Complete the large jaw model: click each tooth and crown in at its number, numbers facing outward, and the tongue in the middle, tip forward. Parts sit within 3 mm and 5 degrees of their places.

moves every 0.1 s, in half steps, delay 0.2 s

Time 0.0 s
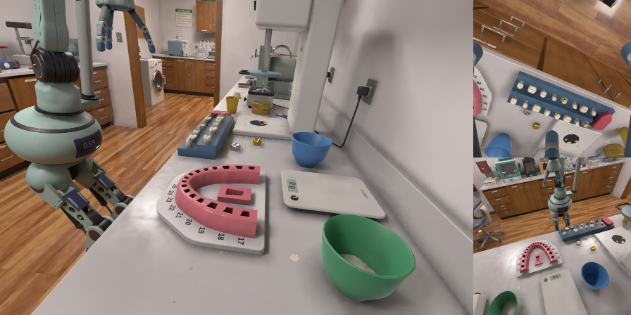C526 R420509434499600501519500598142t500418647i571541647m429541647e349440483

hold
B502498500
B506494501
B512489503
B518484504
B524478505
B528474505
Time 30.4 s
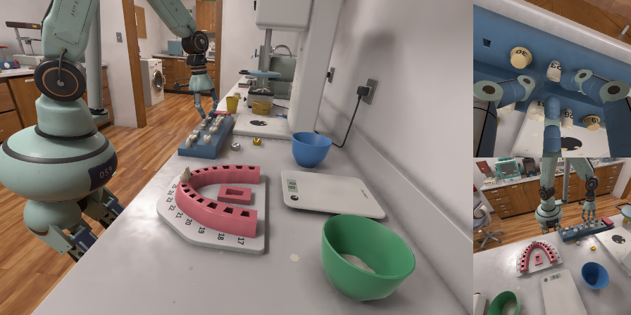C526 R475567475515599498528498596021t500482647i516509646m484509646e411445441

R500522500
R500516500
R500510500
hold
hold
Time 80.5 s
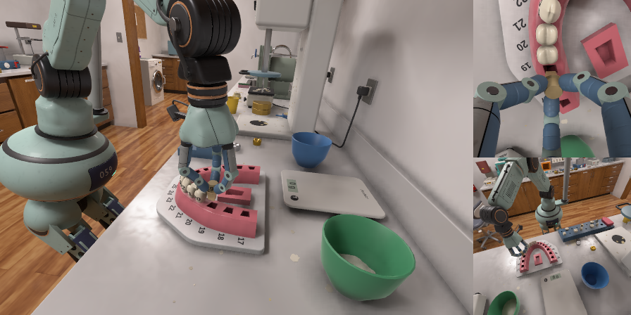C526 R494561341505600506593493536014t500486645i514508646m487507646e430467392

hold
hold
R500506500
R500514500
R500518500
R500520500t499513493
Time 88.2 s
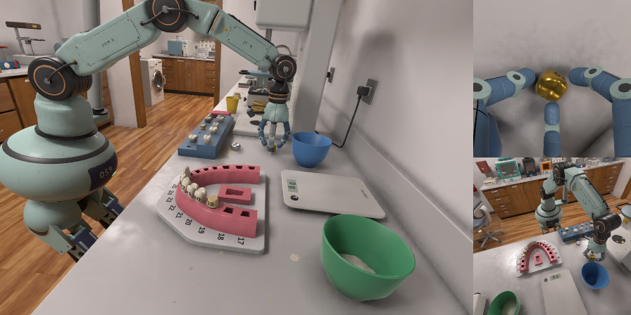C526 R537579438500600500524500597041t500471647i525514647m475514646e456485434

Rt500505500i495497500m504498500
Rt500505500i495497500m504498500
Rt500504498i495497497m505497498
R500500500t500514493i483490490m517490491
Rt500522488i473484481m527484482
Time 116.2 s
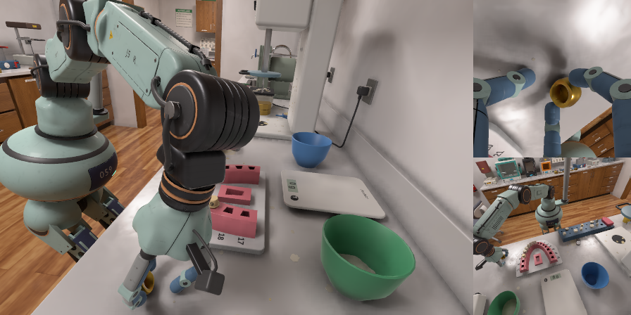C526 R478579305471596498405471493041t500472646i524514646m476514646e439501369

Rt500491502
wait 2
R501502502
R501498502
R503490500t500493501
R502480499
R500466500t500502499
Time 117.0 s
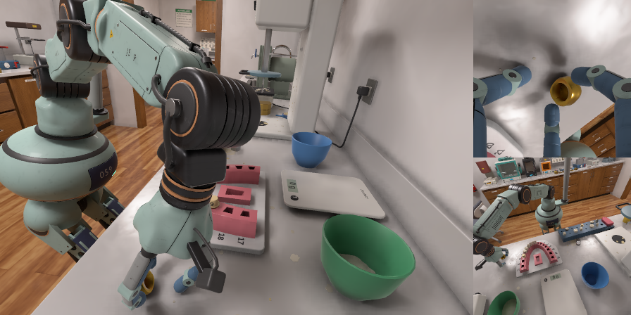C526 R479578305471596498405471493048t500466647i527516646m473515646e439501369

R498456501t500506499
R500458500t500506499
R500466500t500504499
R500482500
Rt500501500
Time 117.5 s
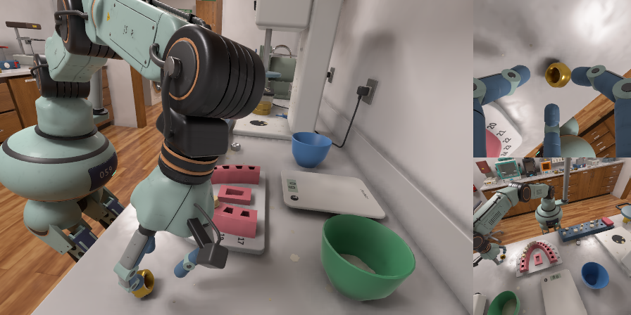C526 R479570305471596498405471493048t500466647i527516646m473515646e438499370

hold
R500500500
R498500501502500499500
R495500512513496494500
R492502528528490486500
R488506545543486473500
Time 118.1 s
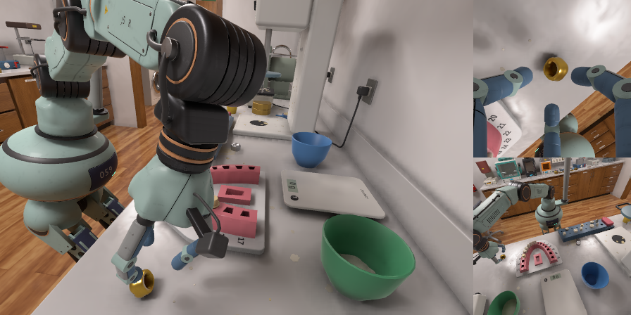C526 R479567305471596498404471493046t500469647i527516646m473515646e438498370

R488510556554484461500
R491506560556484449500
R499502559555488439500
R505492549548496430500
R509488532537506423500
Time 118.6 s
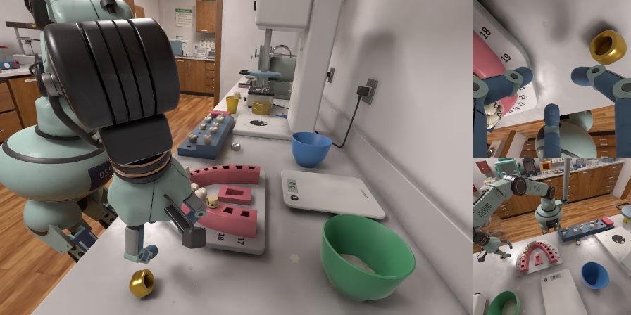C526 R478569321502592538404512475046t500469647i527516646m473515646e430491367

R506484510526516420500
R504484489514524424500
R497488466501534428500
R487498448493544431500
R471508433486548441500
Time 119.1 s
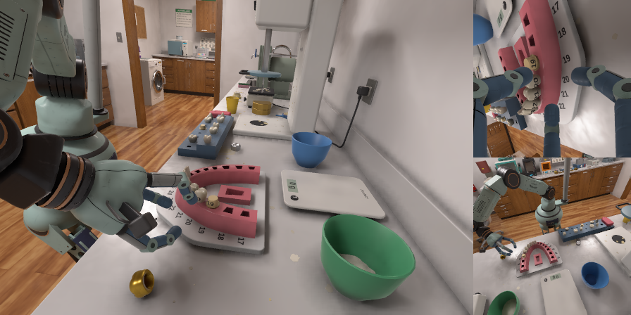C526 R481564325562559552434575493046t500469647i527516646m473515646e417483363

R463516426480548456500
R462524438482542470500
R466528455486532481500
R481520475492520491500
hold
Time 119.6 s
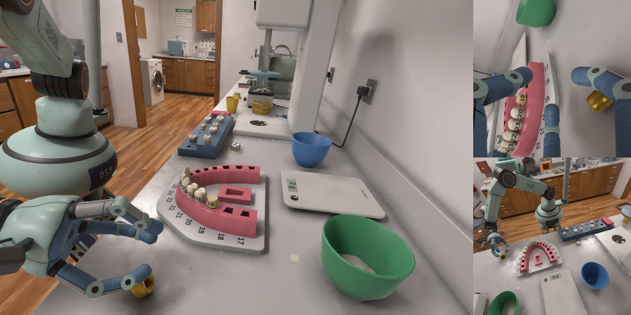C526 R474567307594530514470595499046t500469647i527516646m473515646e407483357

hold
R500500500
R500502500
R500514500
R500524500
R500528500
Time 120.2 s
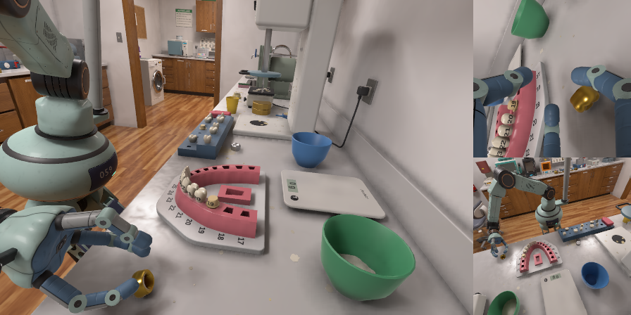C526 R473568305596528508472596498046t500469647i527516646m473515646e406484356

R500530500
R498526501
R500518500
R500510500
R500506500
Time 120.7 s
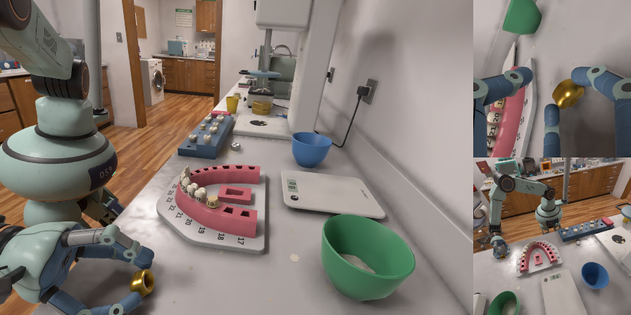C526 R473575305596528508472596498046t500469647i527516646m473515646e406489354

hold
R500502500
Rt500505500i496498500m504498500
R500500500
Rt500505500i496498500m504498500
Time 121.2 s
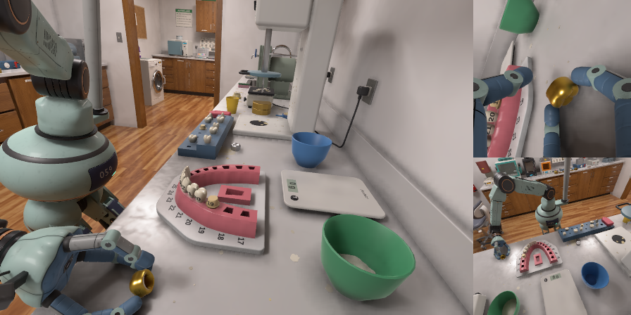C526 R473577305596528508472596498046t500469647i527516646m473515646e407490353

Rt500505500i496497500m504498500
Rt500505500i500499500m501499500
Rt500502499i496498498m504498498
Rt500504497i491496496m509496496
Rt500507496i486493494m513493494
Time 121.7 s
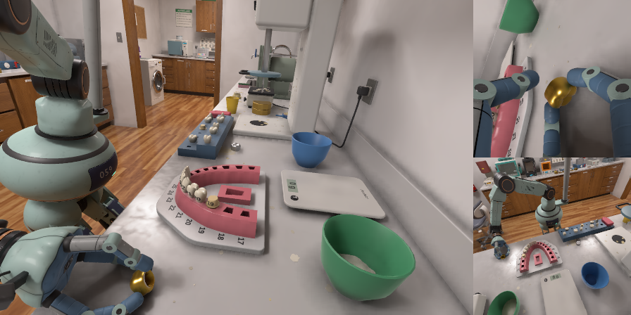C526 R473577305596528508472596498035t500477647i523513647m477513647e407490353

Rt500507497m513494495
hold
hold
Ri487497495
Rt500501499
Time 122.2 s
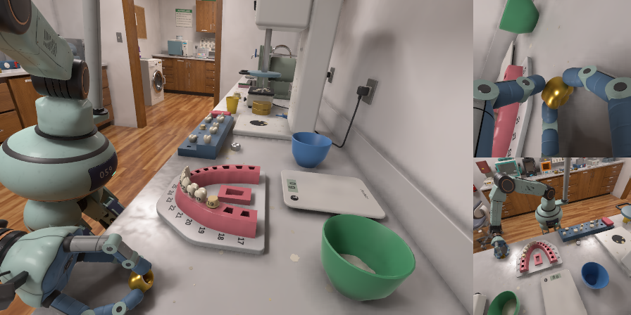C526 R473577305596528508472596498026t500483643i522508645m479509645e407490353

hold
hold
R500492500t500501500
R500482500
R500472500i487498495
R501468504498498501500
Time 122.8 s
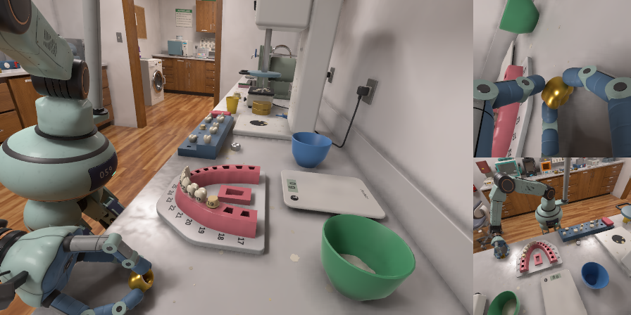C526 R473576305596528508472596498026t500483643i522508645m479509645e407490353

R508470522498486510500
R518478545497474518500
R524486564495462531500
R520496575490450543500
R508506570481444554500
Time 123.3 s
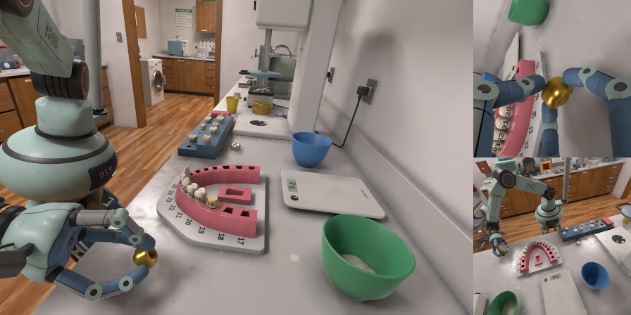C526 R474569310592534516466594494026t500483643i522508645m479509645e407483358

R495514558473442560500
R487516530463444561500
R483516504455446561500
R485514473448452556500
R494508450441454548500
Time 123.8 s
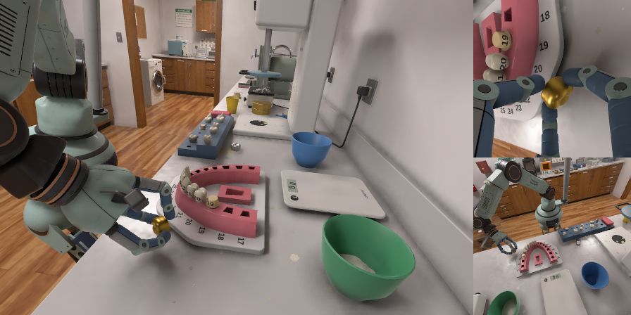C526 R474572327549577541439564453026t500483643i522508645m479509645e416475368

R506502437440458541500m513498495
R516496433442464534500
R521498445452474524500
R520502459465482515500
R512502477480490507500
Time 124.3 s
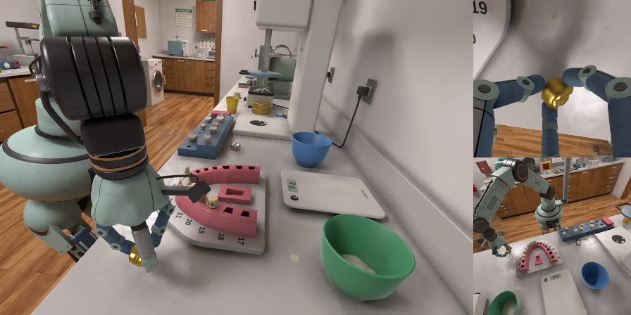C526 R472575313501600504451504413026t500483643i522508645m479509645e426476376

R506502492
Ri487499495
hold
R498502501498500501500
R498508501496500501500
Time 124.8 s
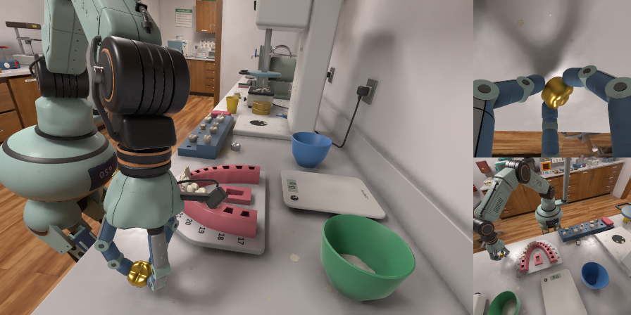C526 R475575307494599487459486410026t500483643i522508645m479509645e429477378

R500514500494500502500
R503516500493498504500
R501516502493500504500t500502499
R500514500494500502500
R500510500
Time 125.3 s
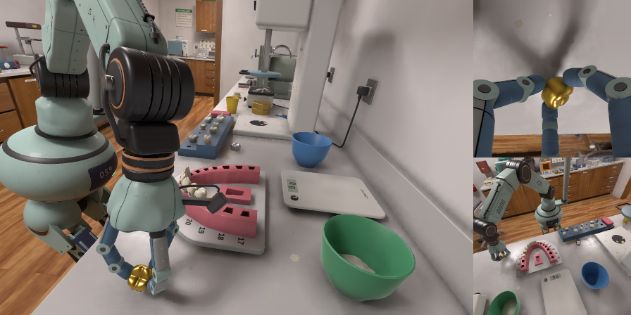C526 R474577307493598484460483410026t500483643i522508645m479509645e430477378

R500506500
hold
hold
R501502502t500501500i487499496
hold
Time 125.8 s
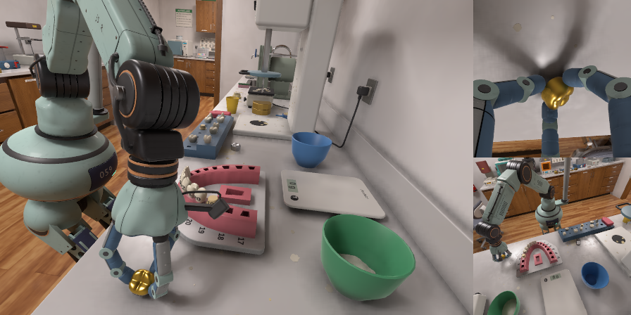C526 R474580307491598481460479411026t500483643i521509645m479509645e431477379

R501502504
R501502504i490498497m510498497
R501500504t500501500i496499499m503499499
R502500506t500499500i501500500m499500500
R502500506t500497500i502501500m498501500
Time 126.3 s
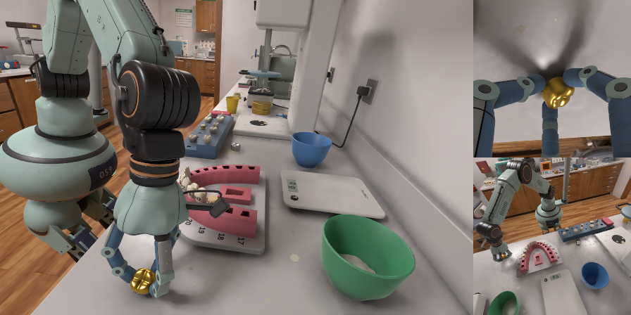C526 R475580308491598481460479411026t500483644i522509645m479509645e431477379

R501500504t500499500i500500499m501500500
R503498503t500498500i501501500m499501500
Rt500496500i503502500m497502500
Ri503503500m496503500
Rt500495501i502502500m498502500
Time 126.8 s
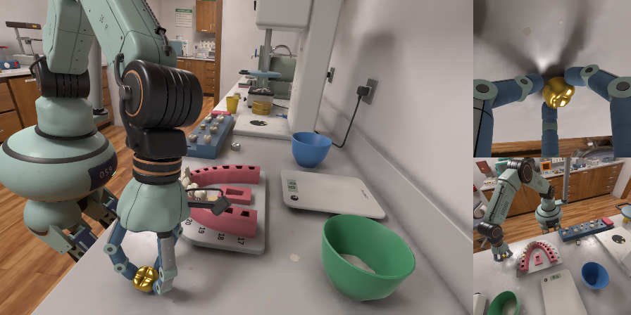C526 R475580309491598481460479411030t500481644i524509645m477510646e431477380

Rt500494502i501503501m499502501
Rt500494502m500502501
Rt500495502i500503501m500502501
Rm500502500
Rt500497501
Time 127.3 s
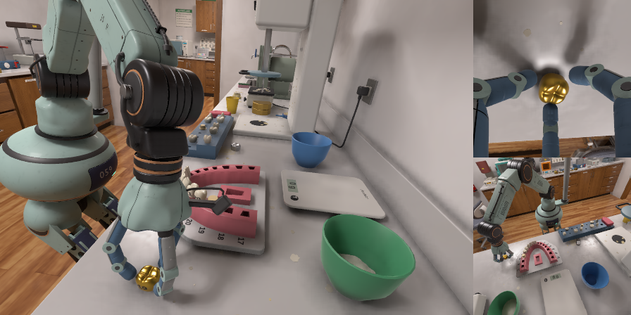C526 R475580309492598481460479411042t500473645i527513646m473513646e431477380

R500496500
R500492500t500497501
R500484500502500499500
R498478501506500498500t500499500
R497472500512500495500t500501500
R499468498518500493500t500501500
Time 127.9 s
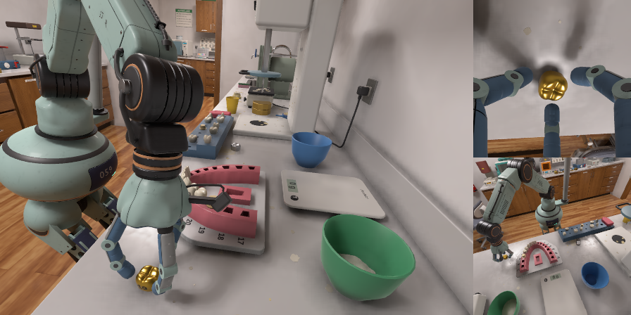C526 R475578309492598481460480411045t500469647i526515647m473515646e431476380

R500472497516500494500
R500482497512500495500
hold
hold
hold
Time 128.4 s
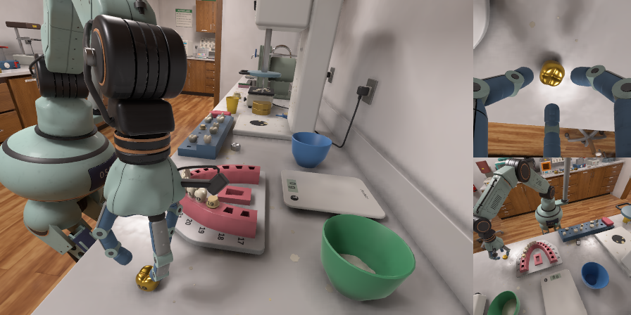C526 R475571309497600493460493409045t500470647i526515647m473515646e428476378

hold
R500500497502516499500t500501500i499500500m501500500
R500500494502534496500
R501500492502558496500
R501498489502580496500
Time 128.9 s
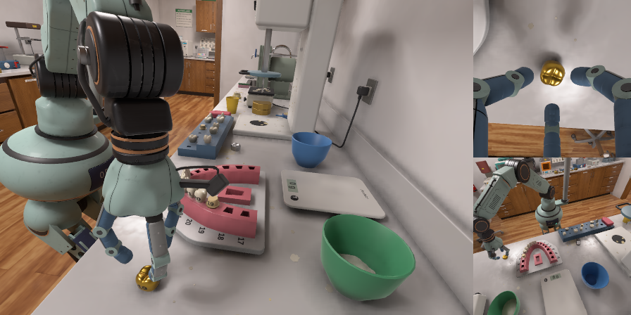C526 R475571309497600495452494412044t500470647i526515646m474515646e428476377

R501500489503590495500
R501502489503592495500
R501504489503592495500
R502504487502586496500
R502510490503568497500
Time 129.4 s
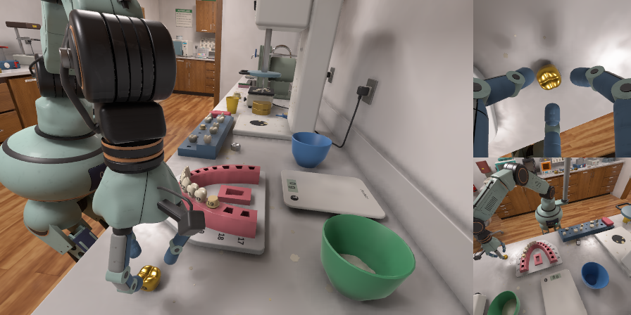C526 R476571306499600498407498462043t500471647i525515646m474515646e428479374

R500512494502546499500
R500508497500524500500
hold
hold
hold
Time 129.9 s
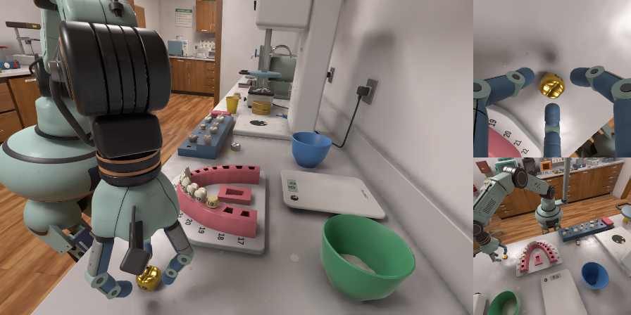C526 R476573304500600500401500516043t500471647i525515646m474515646e428482372

R497502508t500501500i499499500m501499500
R493504517500502500500
R493504519
R494506518502502499500
R496514511
R498522504
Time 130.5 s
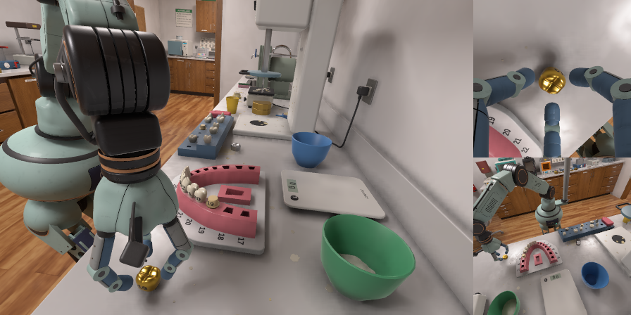C526 R475573306500600500401500517041t500471647i525514646m475514646e428480374

R500524500
R500520500
R500512500
R500506500
hold
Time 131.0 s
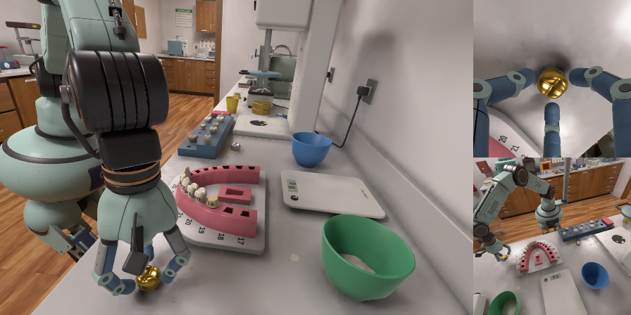C526 R474578308500600500402500518041t500472647i524514646m475514646e428480373

R500502500t500505500i496498500m503498500
hold
Rt500506500i496498500m504498500
Rt500505500i496497500m504498500
Rt500506500i496497500
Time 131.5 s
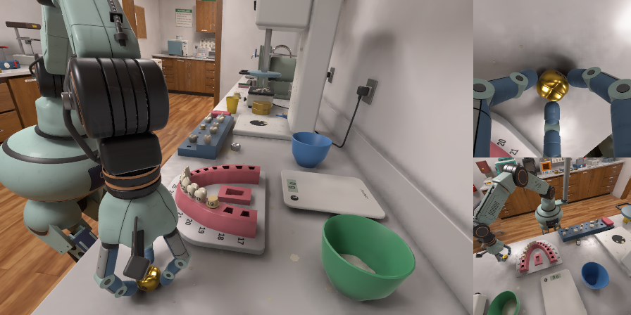C526 R474579308500600500402500518035t500475647i522513646m477513646e428481373

Rt500502499i499499499m501500500
Rt500510495i487492493m512493494
Rt500519489i476486485m524486486
Rt500525486i470482479m530482479
Ri471483480
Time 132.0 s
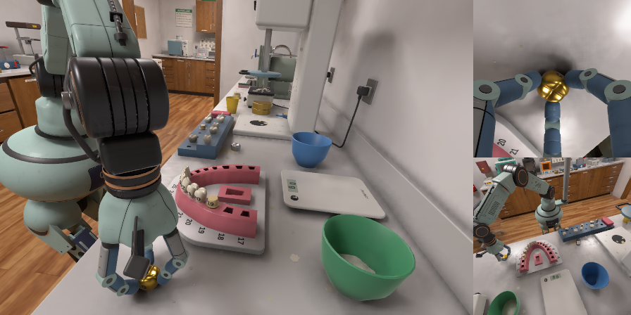C526 R474579308500600500402500518029t500479647i520512646m480512646e428481373

hold
hold
R500490500
R500478500
R500466500
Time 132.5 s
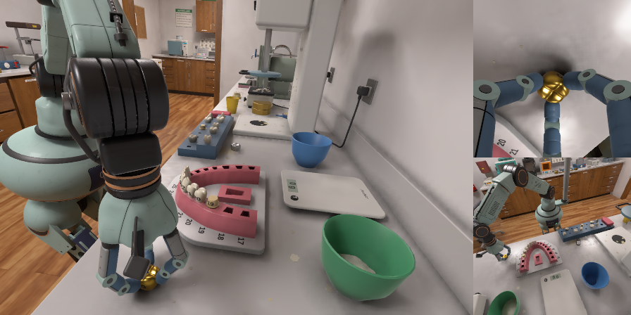C526 R474579309500600501402500518026t500481645i518511645m480511645e428481373

R500456503
R507444515500502500500
R518436530500506500500
R533432553500508500500
R543436574501510502500
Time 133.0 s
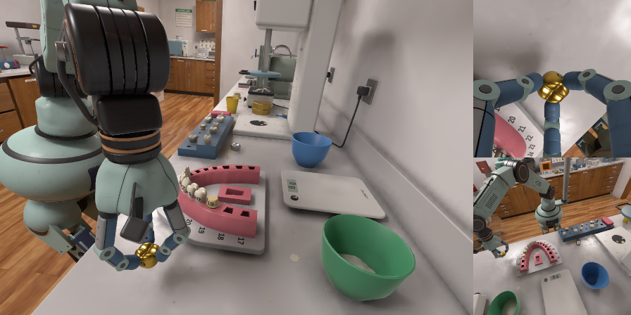C526 R475569310500600500402500518026t500481645i518511645m480511645e427476376

R548444580501512502500i471485481
R548452580501512502500
R548466580502512499500
R546482577502512499500
R537500561503510500500
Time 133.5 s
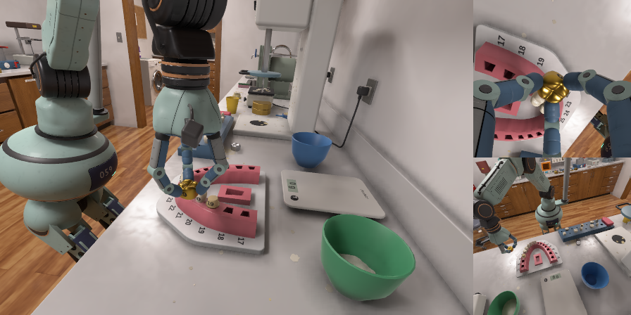C526 R488552330500600500404500529026t500481645i518511645m480511645e428467388

R524514540501506502500
R511512519
Rt500522488i472484481m531484480
R500498500502500499500
hold
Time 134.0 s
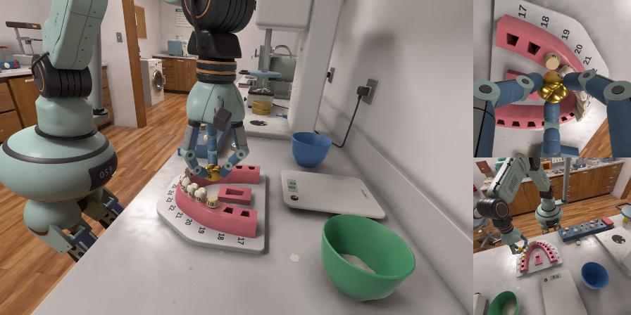C526 R495553342499600500406499535026t500481645i518511645m480511645e431465395

hold
R502512496500492503500
R502524493501484507500
R503534495
R502536499
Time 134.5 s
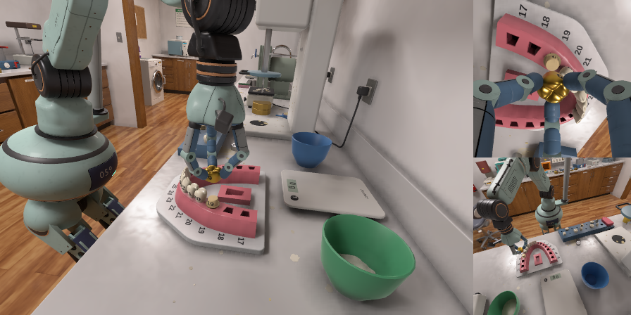C526 R495554341498600501405498531026t500481645i518511645m480511646e431466395

R498530501
R498520501
R500510500
hold
hold
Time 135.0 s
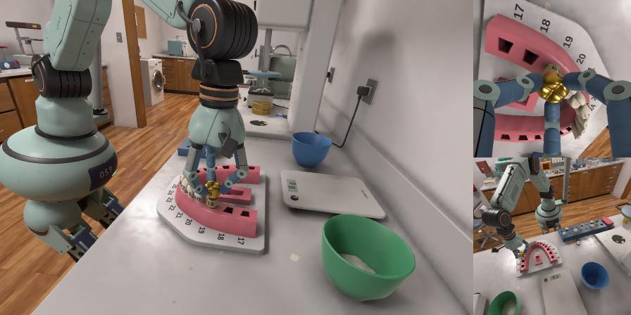C526 R495562341497600501404496528026t500481645i518511645m480511646e434469393

hold
R500506500
R500512500498498501500
R501514502
R501512502500500500500
R500514500
R499518498
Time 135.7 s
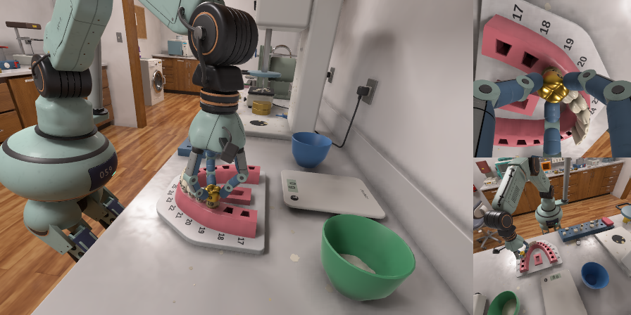C526 R495563341496600501404496527026t500481645i518511645m480511646e434470393

R500520500
R500520500m531485479
R498518501
R498514501
R498508501t500523488i472483481m529483482
